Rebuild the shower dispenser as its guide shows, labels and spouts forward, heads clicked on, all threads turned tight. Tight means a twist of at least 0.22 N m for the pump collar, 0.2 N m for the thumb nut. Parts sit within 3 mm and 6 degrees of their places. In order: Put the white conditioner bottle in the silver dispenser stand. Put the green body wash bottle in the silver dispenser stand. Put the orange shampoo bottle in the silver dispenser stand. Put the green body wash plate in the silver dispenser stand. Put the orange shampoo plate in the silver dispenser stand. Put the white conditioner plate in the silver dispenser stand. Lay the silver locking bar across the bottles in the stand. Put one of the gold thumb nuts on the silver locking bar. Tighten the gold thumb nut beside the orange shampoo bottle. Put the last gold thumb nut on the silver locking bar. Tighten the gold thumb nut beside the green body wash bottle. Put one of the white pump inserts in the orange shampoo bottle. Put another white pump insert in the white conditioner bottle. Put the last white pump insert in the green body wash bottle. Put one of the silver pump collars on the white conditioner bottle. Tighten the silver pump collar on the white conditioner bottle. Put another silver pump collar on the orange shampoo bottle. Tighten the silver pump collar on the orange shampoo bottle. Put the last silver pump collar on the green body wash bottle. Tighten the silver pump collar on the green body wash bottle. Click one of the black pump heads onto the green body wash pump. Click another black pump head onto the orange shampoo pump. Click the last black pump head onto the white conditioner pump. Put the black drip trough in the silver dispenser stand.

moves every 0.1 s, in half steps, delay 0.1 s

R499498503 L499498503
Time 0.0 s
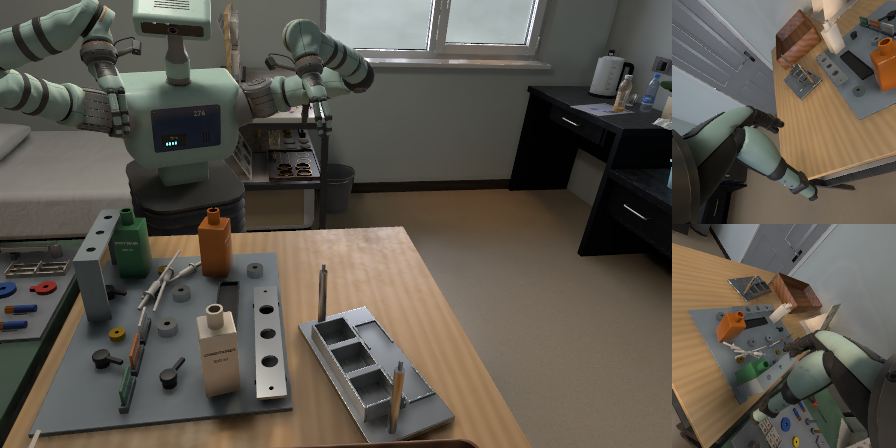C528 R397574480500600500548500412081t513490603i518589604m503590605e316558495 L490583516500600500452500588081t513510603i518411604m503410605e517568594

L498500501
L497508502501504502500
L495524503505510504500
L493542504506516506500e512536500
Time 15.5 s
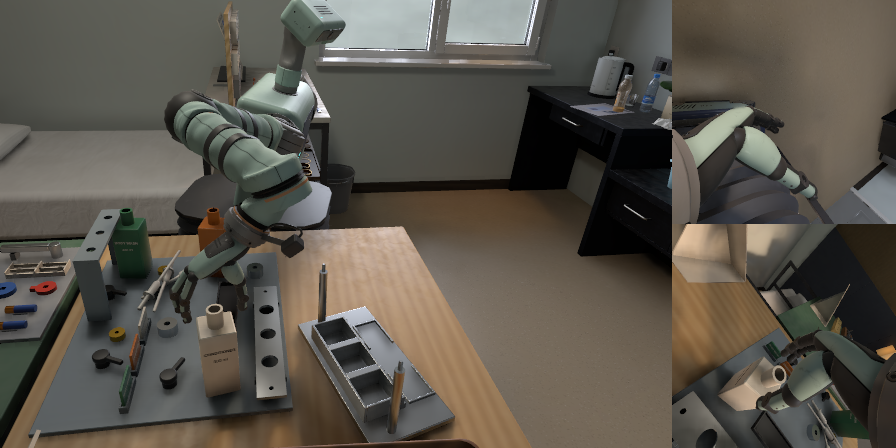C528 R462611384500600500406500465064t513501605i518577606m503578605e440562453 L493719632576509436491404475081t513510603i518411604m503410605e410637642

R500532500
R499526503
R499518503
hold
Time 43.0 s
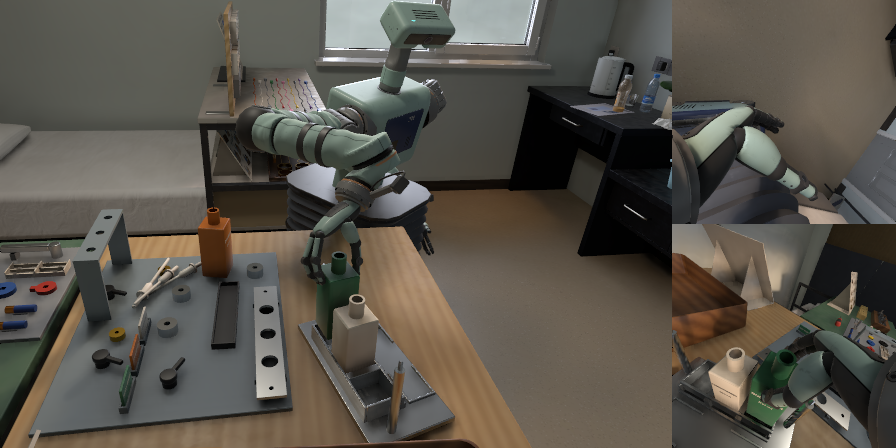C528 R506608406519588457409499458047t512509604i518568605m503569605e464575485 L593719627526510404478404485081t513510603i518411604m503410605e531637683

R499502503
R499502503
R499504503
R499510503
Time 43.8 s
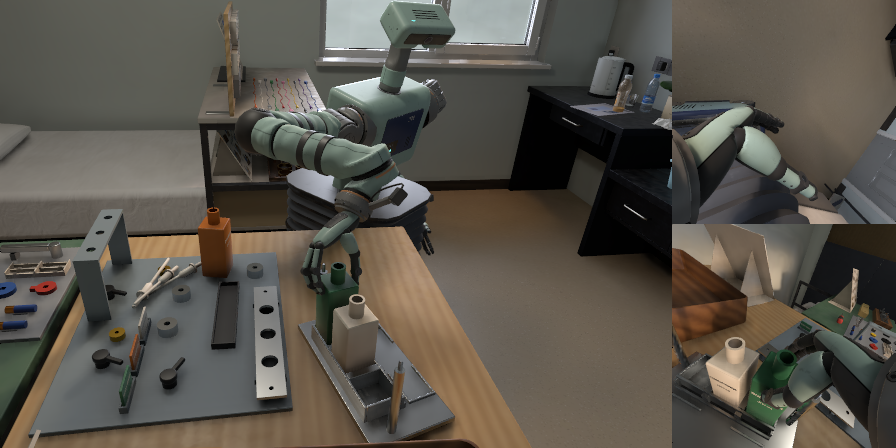C528 R506615407519588457409499458047t512509604i518568605m503569605e464576485 L593719627526510404478404485081t513510603i518411604m503410605e531637683

R499508503e502490503
R499502503e501496502
R499500503
hold
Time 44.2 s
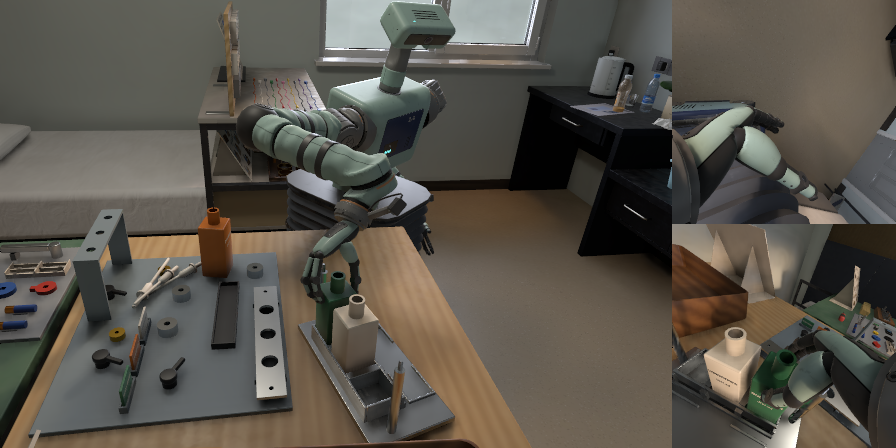C528 R506617406519588457409499458047t512509604i518568605m503569605e464575485 L593719627526510404478404485081t513510603i518411604m503410605e531637683

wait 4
Rt501511499i500494499m501496499
Rt500499500i500499500m500499500
Ri500501500m500501500
Rt500499500i500502500m500502500
Rt500499500i500502500m500503500
Rt500498500i500503500m500503500
Rt500495500i500505500m500504500
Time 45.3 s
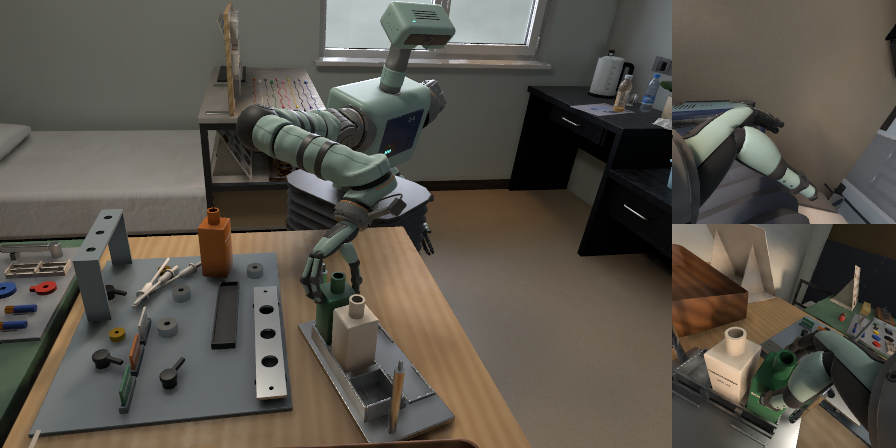C528 R506618406519588457409499458053t512506604i518571605m503572605e464575485 L593719627526510404478404485081t513510603i518411604m503410605e531637683

Rt500497500i500503500
hold
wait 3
R499494503
R499486503
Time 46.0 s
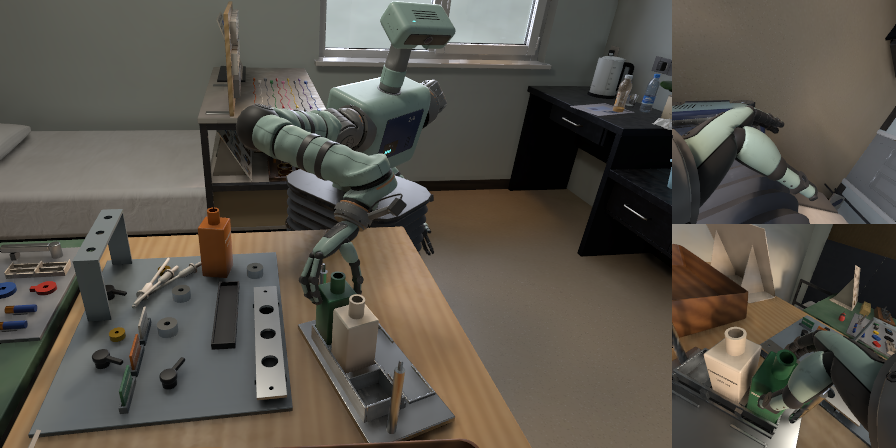C528 R506617406519588457409499458059t512504604i518574605m503575605e464575485 L593719627526510404478404485081t513510603i518411604m503410605e531637683

R500478504
R500472504
R499474503
R501478502
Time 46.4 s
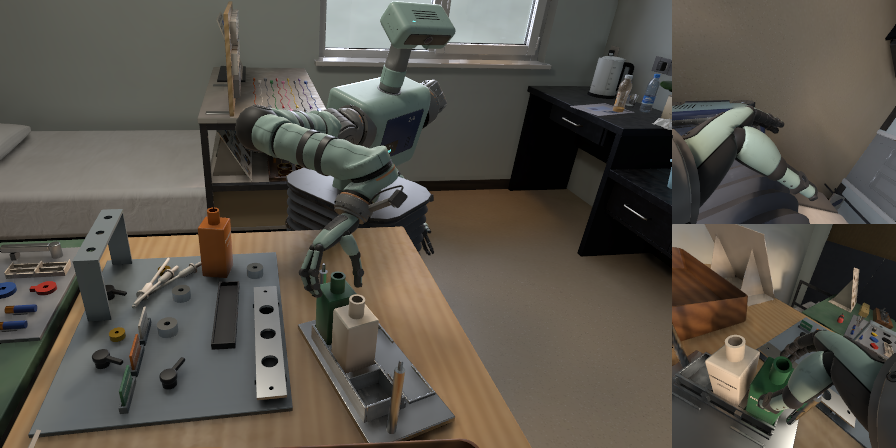C528 R506613407519588457409499458059t512504604i518574605m503575605e464575485 L593719627526510404478404485081t513510603i518411604m503410605e531637683

R501484502
hold
hold
hold
R499492503 L501496502
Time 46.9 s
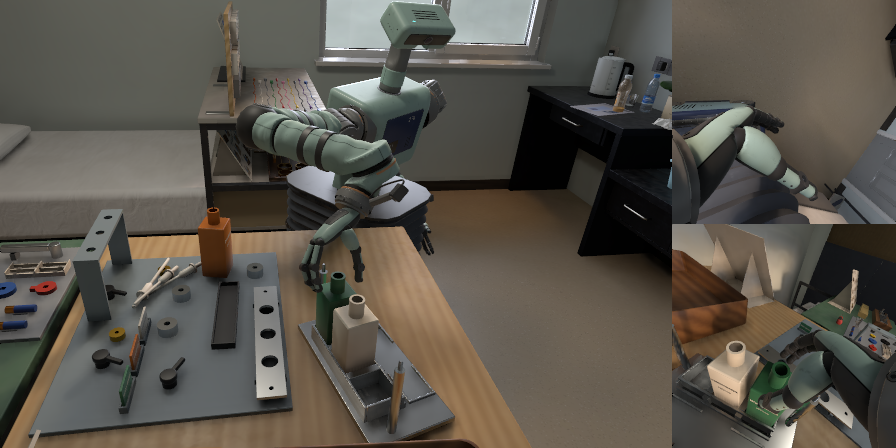C528 R506611406519588457409499458059t512504604i518574605m503575605e464575485 L593719627526510404478404485081t513510603i518411604m503410605e531637683

R499484506e498482504 L501488502e506490510
R499472506e503454508 L500476500e508480516
R499462506e510420515 L501468502499500498500e507472519
R496456505497500499500e516404518 L501460502e509466522
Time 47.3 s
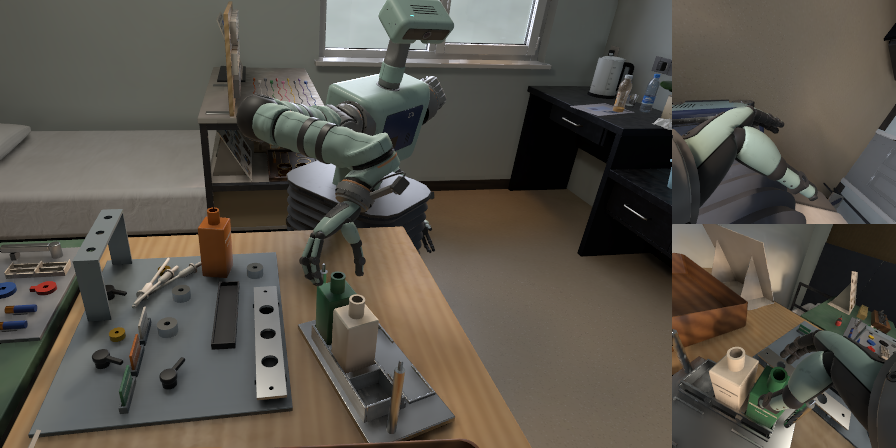C528 R506606406519588457409499458059t512504604i518574605m503575605e465565487 L594715626526509404477404485081t513510603i518411604m503410605e532633686

R496446505e524392523 L501450502e509458525
R498444504e525400522 L499450503e509458525
R499450503e524418516 L498454501e508460524
R501456502e522430512 L500456500e507462519
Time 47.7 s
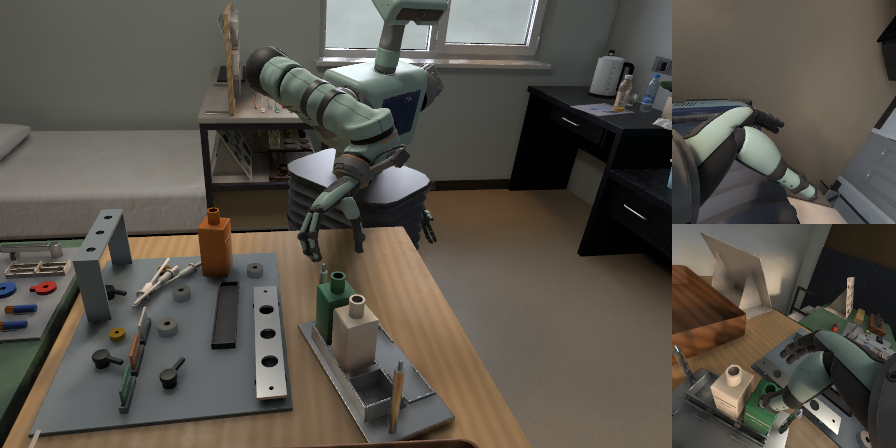C528 R505595407519588456409499458059t512504604i518574605m503575605e470544491 L594704626526509404477404485081t513510603i518411604m503410605e534624692

R501456502e519436512 L501458502e508464516
R501458502e517442508 L501462502e508466514
R502458503e517442508 L500460500e508464514
R502456503e517442508 L499456503e508462516
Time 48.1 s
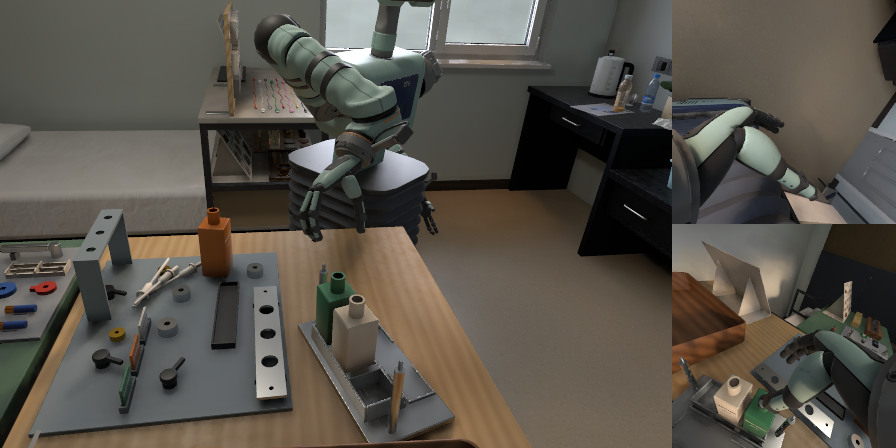C528 R505587407519588456409499458059t512504604i518574605m503575605e475530493 L594695626526509404477404485081t513510603i518411604m503410605e536616695

R500454504e515446509 L500456504e509460518
R501458502e513452506 L501460502e510464515
R503458501e513452506 L501460502e510464513
R501456502e513450506 L500458500e510462513
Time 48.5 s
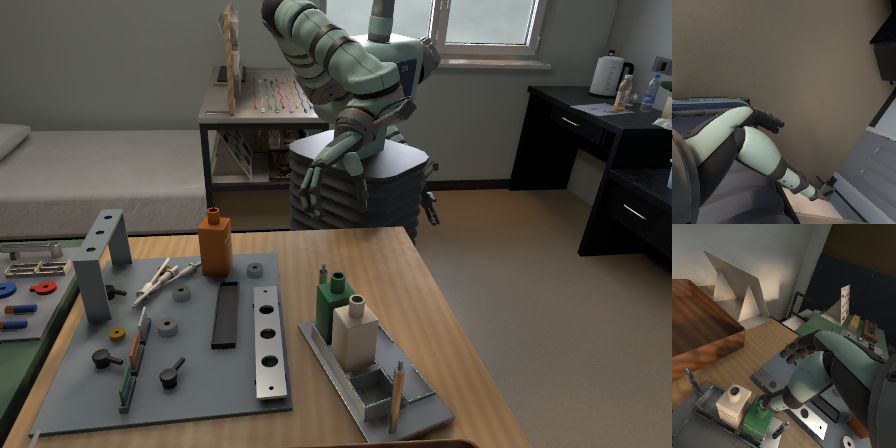C528 R505578407519588456409499458059t512504604i518574605m503575605e478519495 L594686626526509404477404485081t513510603i518411604m503410605e538608699

R501456502e513452506 L500458500e510460513
R501456502e513452506 L501456502e512460516
R501458502e513456506 L499458503e513460513
R503460501e512458504 L501462502e511464510
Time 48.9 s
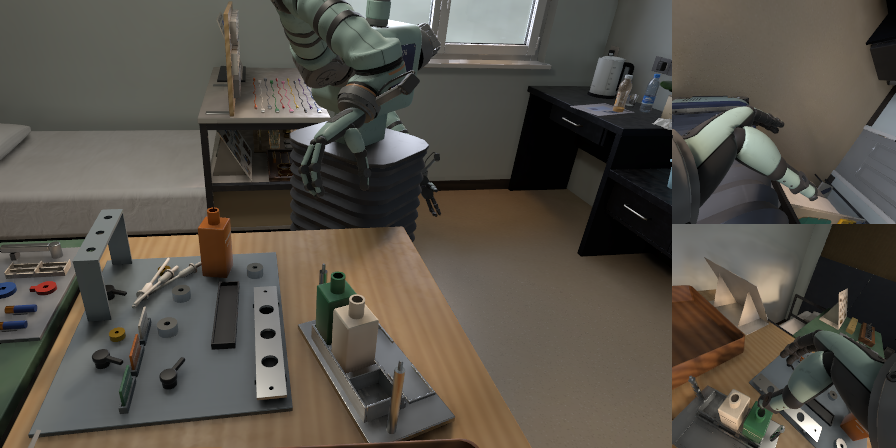C528 R505569407519588456409499458059t512504604i518574605m503575605e481509496 L593677627526509404477404485081t513510603i518411604m503410605e540599702

R503460501e512458504 L501460502e514462510
R503460501501500502500e514456503 L500460500e514462510
R503460501e514456503 L500462500e511462507
R501466502e514456503 L500466500501500502500e506464501
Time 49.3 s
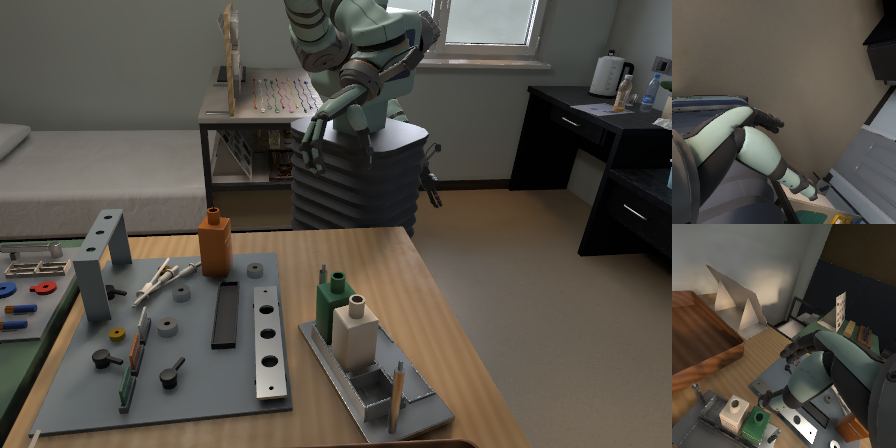C528 R506560407519588457409499458059t512504604i518574605m503575605e484499497 L593669627526509404477404485081t513510603i518411604m503410605e543590704

R501474502e513462501 L501474502e500472496
R503484501e514476503 L501484502
Re508492502
hold
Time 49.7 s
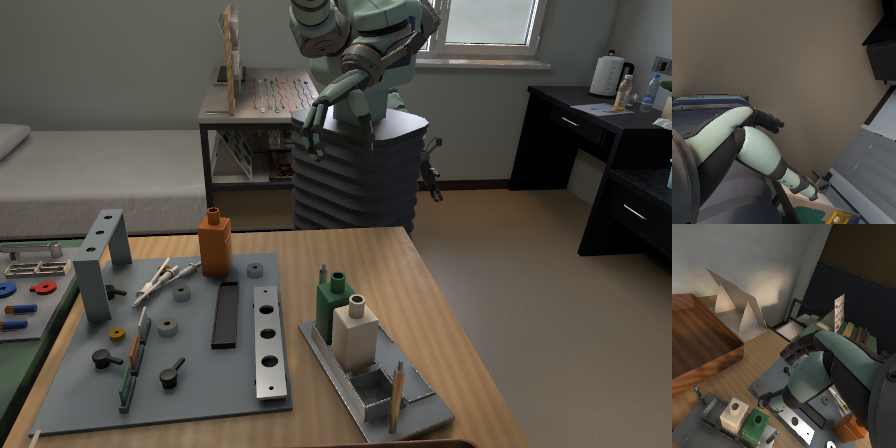C528 R506558407519588457409499458059t512504604i518574605m503575605e487494497 L593665627526510404478404484081t513510603i518411604m503410605e543586703

hold
hold
hold
B498499500
B490494500
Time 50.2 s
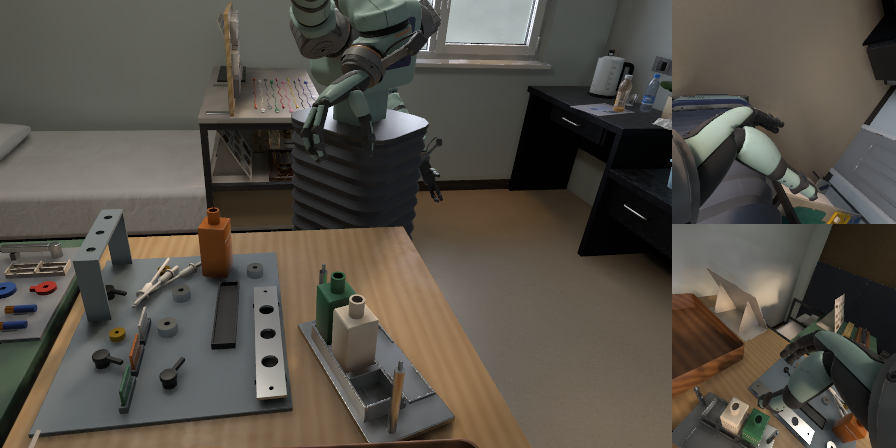C528 R506557407519588457409499458059t512504604i518574605m503575605e486494497 L593665627526510404478404484081t513510603i518411604m503410605e542586703

B478486500
B466478500
R476496503501500497500 B457473499
B453470499
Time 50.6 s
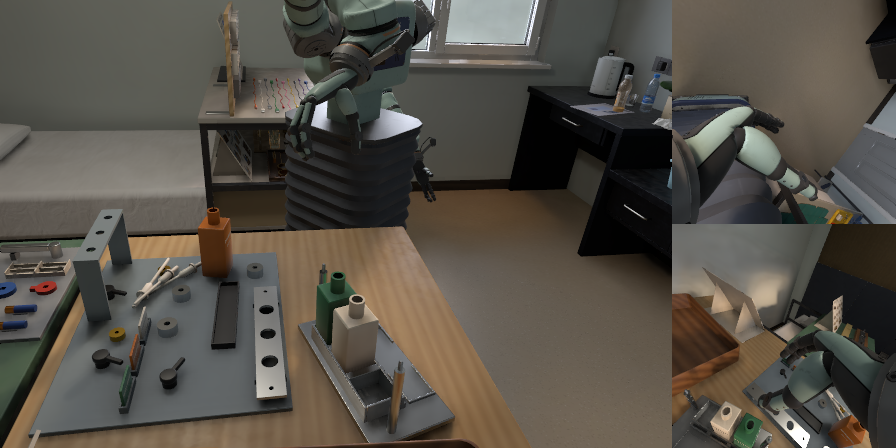C528 R495557408518588457409498458059t512504604i518574605m503575605e469494500 L582666628526510404478404484081t513510603i518411604m503410605e526586705

B453470500
B457473500
B465478499
B476485499
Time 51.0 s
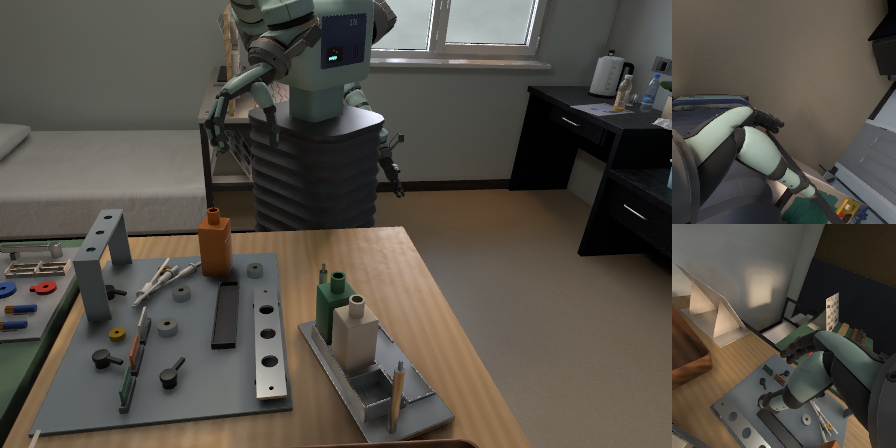C528 R467557412519588457409500459059t512504604i518574605m503575605e448494503 L556665632526509404477404484081t513510603i518411604m503410605e505586709

B489493500
hold
hold
hold
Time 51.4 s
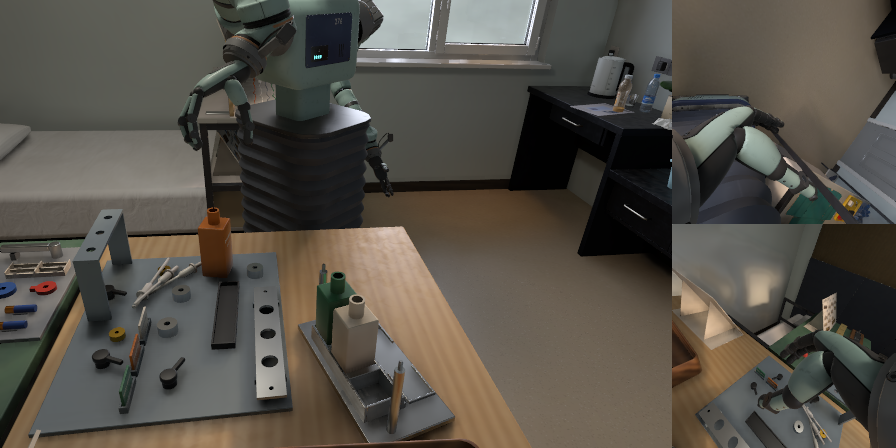C528 R464557413519588457409499458059t512504604i518574605m503575605e446494503 L552665632526510404478404484081t513510603i518411604m503410605e502586709

hold
hold
hold
hold
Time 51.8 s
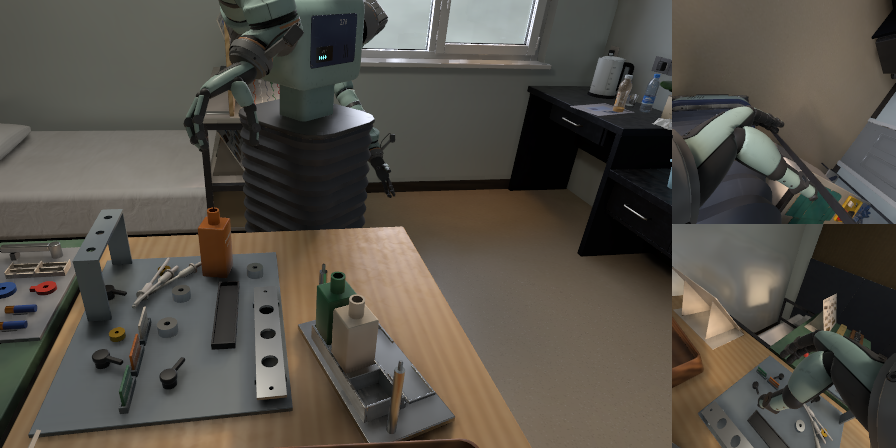C528 R464557412519588457409499459059t512504604i518574605m503575605e445494503 L552665632525510404478404484081t513510603i518411604m503410605e502586709

hold
hold
R503496501
R482494504501504502500
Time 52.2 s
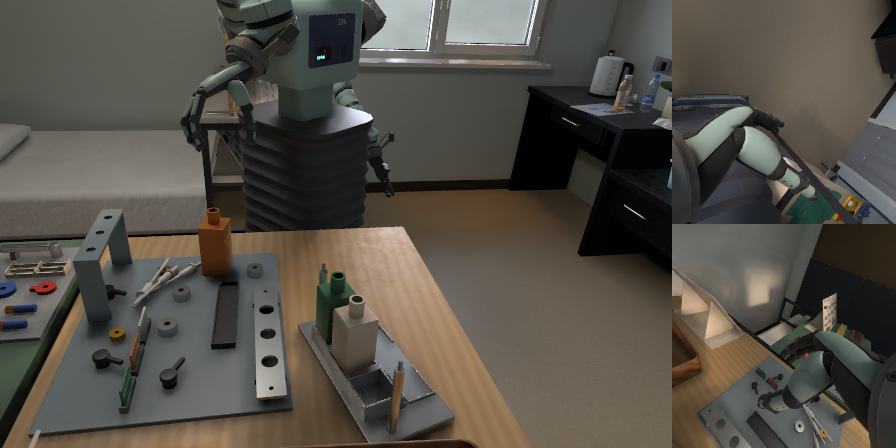C528 R464557412519588457409499459059t512504604i518574605m503575605e445494503 L552665632525510404478404484081t513510603i518411604m503410605e502586709

R446490512502514503500e470496505
R409490524505524504500e445498506
R381500536509532504500e424504510
R369520554514540503500e412516510
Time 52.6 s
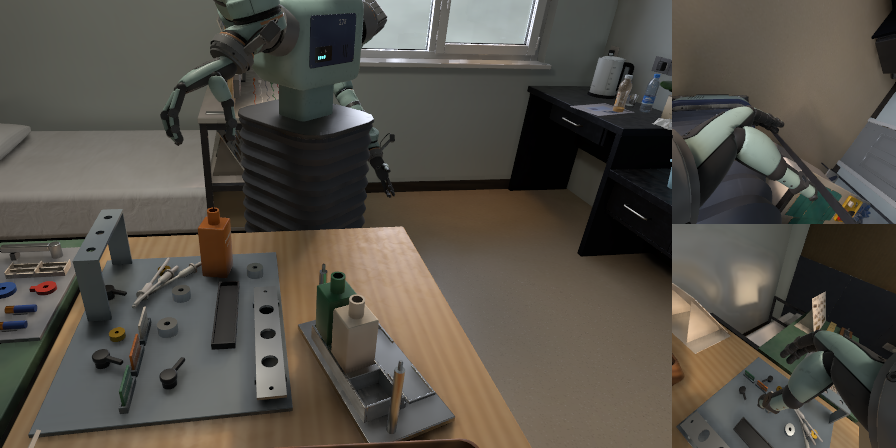C528 R449556416511590458404498470059t512504604i518574605m503575605e433494505 L552665632525510404478404484081t513510603i518411604m503410605e502586709

R377546572521542503500e405532507
R403574586527538502500e408550503
R442596593531534500500e418570497
R488608595533526500500e438588487
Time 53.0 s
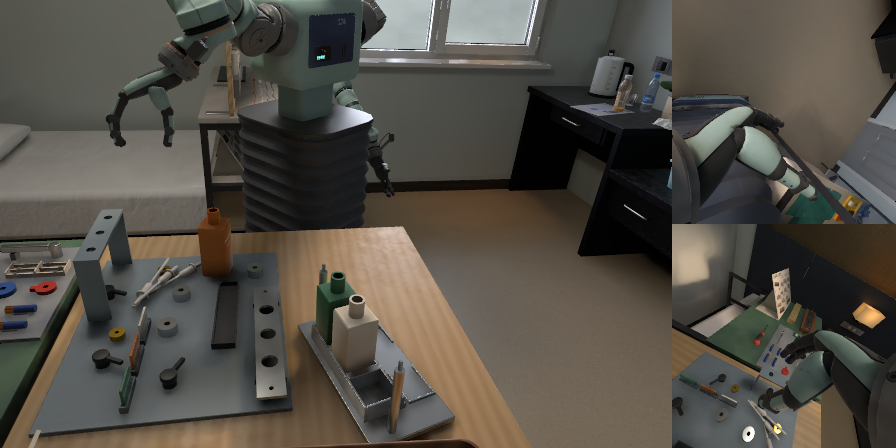C528 R425569432500596471400500499059t512504604i518574605m503575605e413504506 L552665632525510404477404485081t513510603i518411604m503410605e502586709

R531604591533516500500e458596479
R562590584528508499500
R578570572522502498500
R575550559518498498500
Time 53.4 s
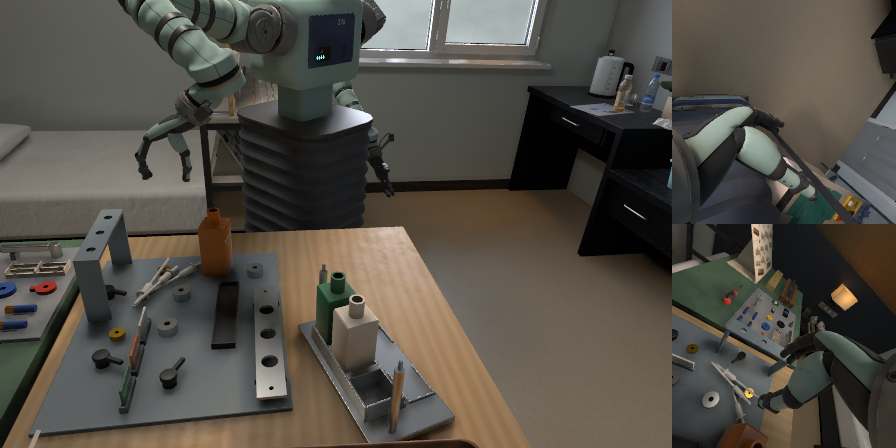C528 R432591452499600492400500509059t512504604i518574605m503575605e408523501 L552665632525510404477404484081t513510603i518411604m503410605e502586709

R563532544513496499500
R539516525
R516504511
hold
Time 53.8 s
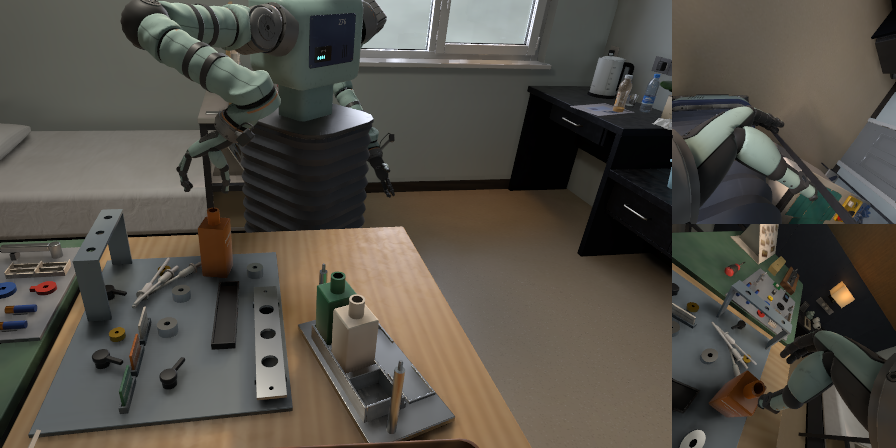C528 R443598460500600500400500507059t512504604i518574605m503575605e410531498 L552665632525510404478404484081t513510603i518411604m503410605e502586709

hold
hold
hold
hold
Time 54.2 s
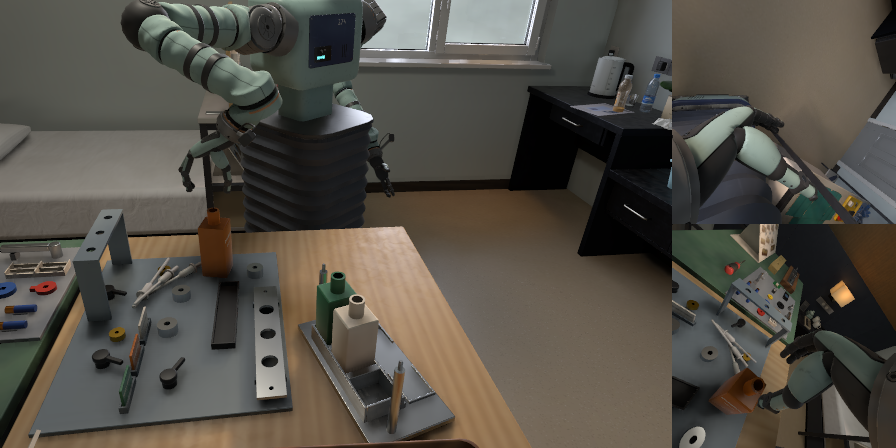C528 R443598460500600500400500507059t512504604i518574605m503575605e410531498 L552665632526510404478404484081t513510603i518411604m503410605e502586709

R504498500
hold
R504498500
hold
hold
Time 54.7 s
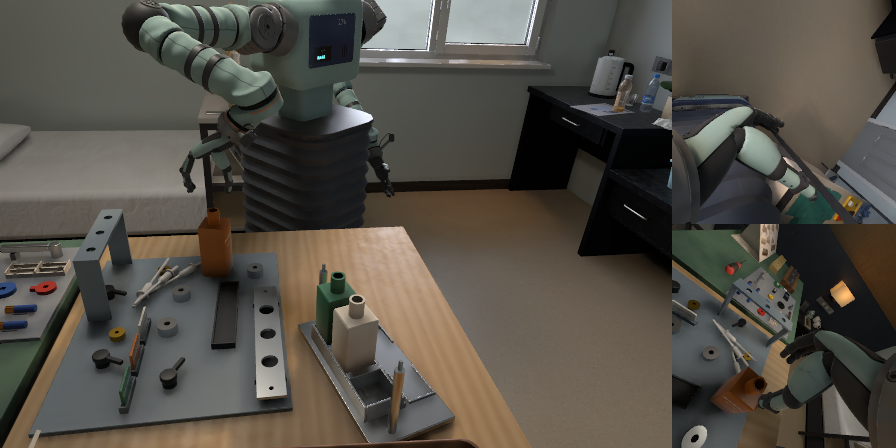C528 R443598459500600500400500507059t512504604i518574605m503575605e410531498 L552665632525510404478404484081t513510603i518411604m503410605e502586709

R501508502t500499500i500502500m500501500
R499522503t500497500i500503500m500503500
R500534500e504516495
R502542499e507516493 Le499500498
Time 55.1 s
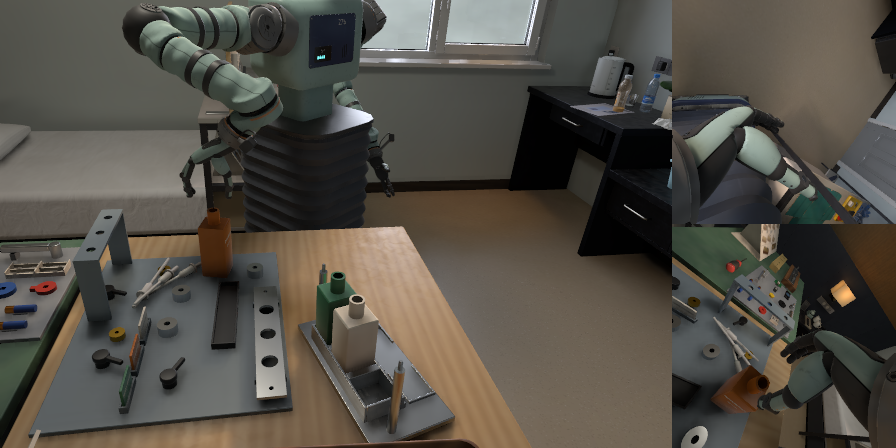C528 R443603460500600500400500507063t512502604i518577605m503577605e411534497 L552665632526509404478404485081t513510603i518411604m503410605e501586709

R503538501
R504528502
R503512501
R501504502
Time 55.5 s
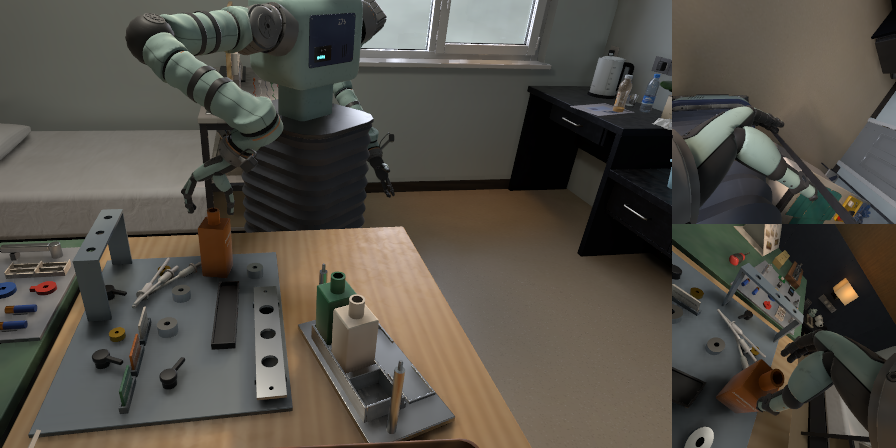C528 R443610459500600500400500507064t512501604i518577605m503578605e412537496 L552665632525510404478404484081t513510603i518411604m503410605e502586709

hold
hold
hold
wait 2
R504508500
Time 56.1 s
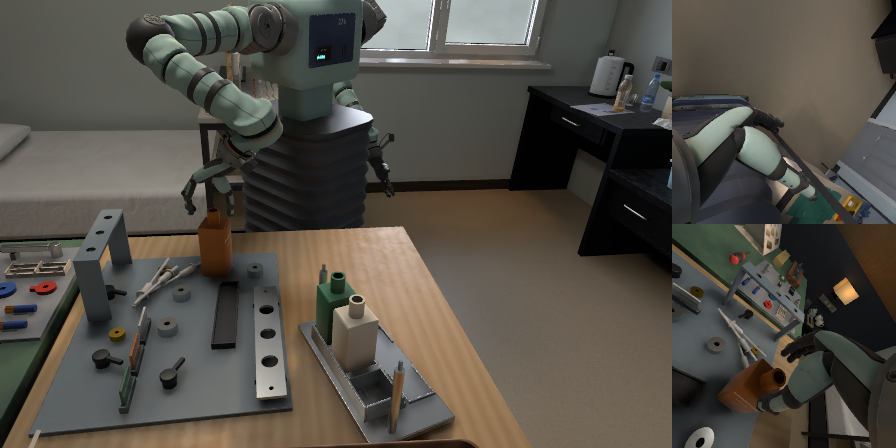C528 R443610460500600500400500507064t512501604i518577605m503578605e412538496 L552665632525510404478404484081t513510603i518411604m503410605e502586709

R507518500
R506526501
R503530501500498500500e507512496
R503526501
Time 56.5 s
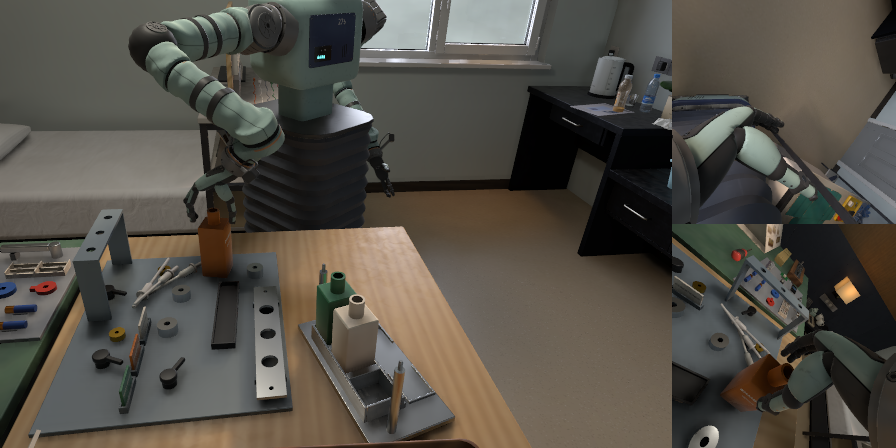C528 R444616460500600500400500506064t512501604i518577605m503578605e413541496 L552665632525510404477404484081t513510603i518411604m503410605e502586709

R503516501
R503506501
hold
hold
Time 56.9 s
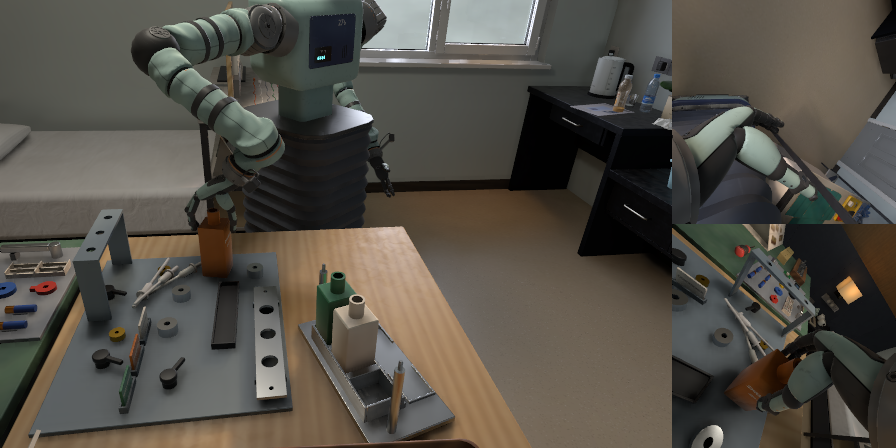C528 R444619459500600500400500506064t512501604i518577605m503578605e414543495 L552665632526510404478404484081t513510603i518411604m503410605e502586710

Rt500504500i500497500m500497500
Rt500506500i500495500m500495500
Ri500494500
Rt500506500i500495500m500495500
Rt500505500i500495500m500495500
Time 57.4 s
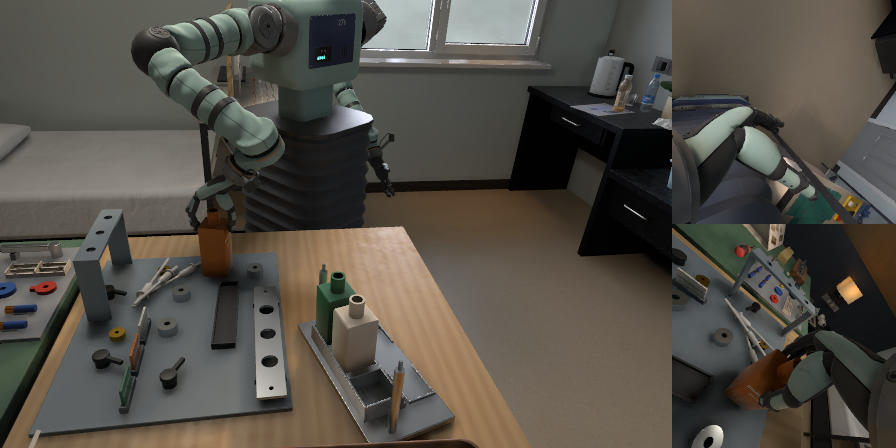C528 R444619459500600500400500506053t512507604i518571605m503573605e414543495 L552665632526510404478404484081t513510603i518411604m503410605e502586710

Rt500505500i500495500m500495500
Rt501500500i500499500m500495500
Rt501504500i500498500m500499500
Rt501512499i500493499m500498499
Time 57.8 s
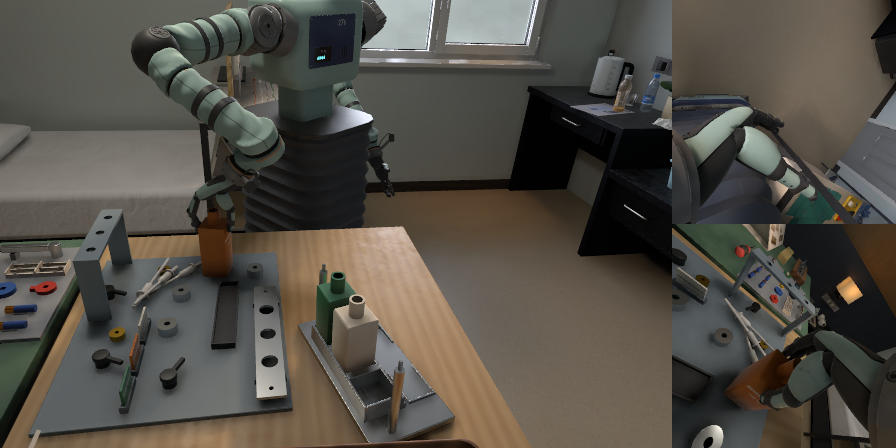C528 R444619459500600500400500506050t513507604i518570605m503569606e414543495 L552665632526510404478404484081t513510603i518411604m503410605e502586710

Rt501520498i500489499m501496499
R501494502t500521498i500488499m501494499
R501486502t501521497i499486499m500492499
R502476503
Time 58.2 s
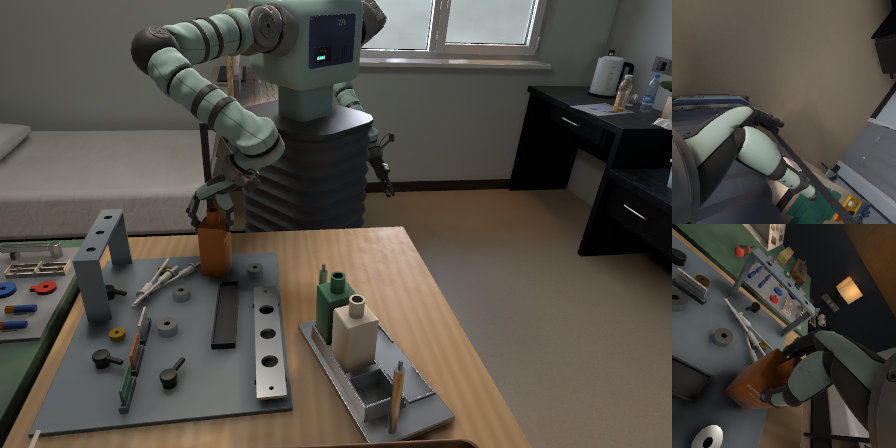C528 R444618459500600500400500506047t513510605i518569605m504570605e414542495 L552665632526510404478404484081t513510603i518411604m503410605e502586710

R505466516i499486498
R505460530
R505458546
R508460559
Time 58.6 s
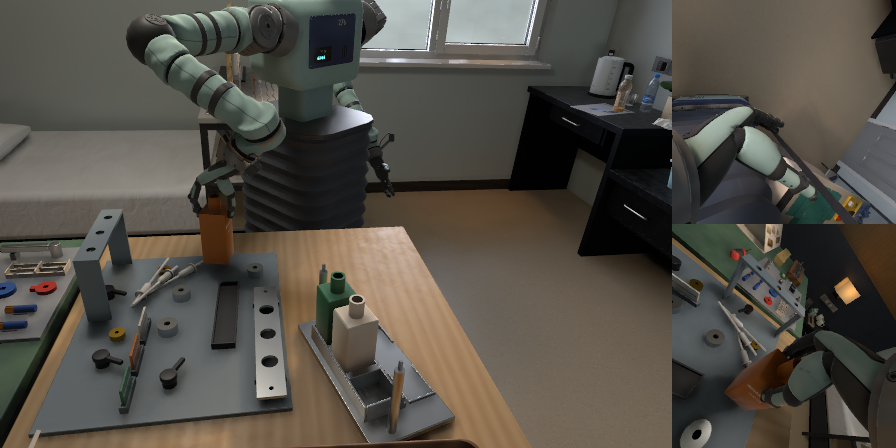C528 R444610465500600500400500506047t513510605i518569605m503569605e411535497 L552665632526510404478404484081t513510603i518411604m503410605e502586710

R509464556
R505470546
R504478533
R504486521
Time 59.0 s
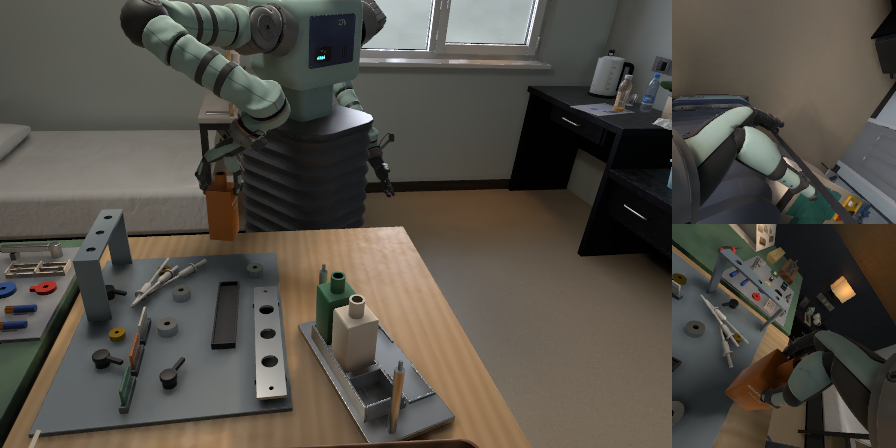C528 R445604476500600499400500506047t513510605i518569605m503569605e409528499 L552665632526510404478404484081t513510603i518411604m503410605e502586710

R504490510
hold
R503498501
hold
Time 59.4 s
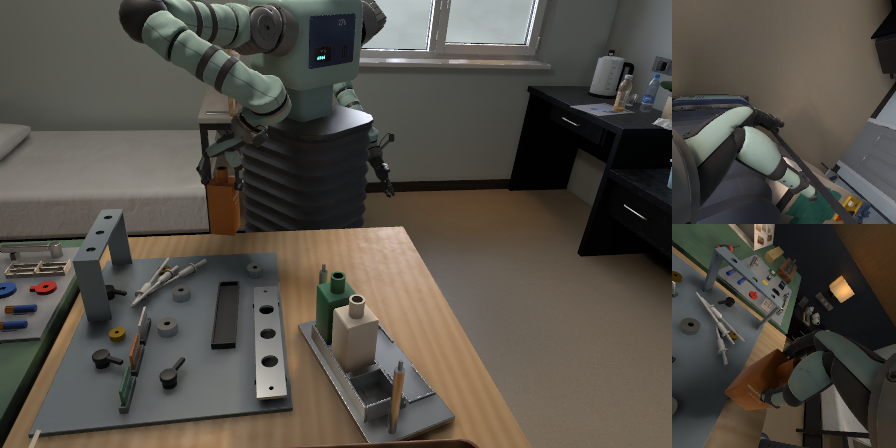C528 R446604477500600500400500506047t513510605i518569605m503569605e409527499 L552665632526510404478404484081t513510603i518411604m503410605e502586710

hold
hold
B499499502
B498496510
B497491520
